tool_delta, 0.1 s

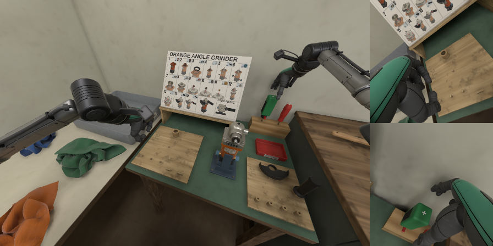R 446 273 565, -4 100 2, 35 0 94, 96, tips 15 -12 123, 24 106 124, 6 105 125, -11 40 71, -21 38 67. L -136 313 308, 0 100 1, -27 1 -96, 7, tips 18 -31 106, 18 -63 108, 6 -44 74, -10 -40 66, -21 -39 59. Base. Head 0 31. Camera 516, 0 64 77, 100 0 0

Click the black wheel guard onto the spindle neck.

R500500500t500499500i500500500m500501500r501500496l500500495 L500500500500500500501i500501500m500500500r500500500l500500499 B500500500
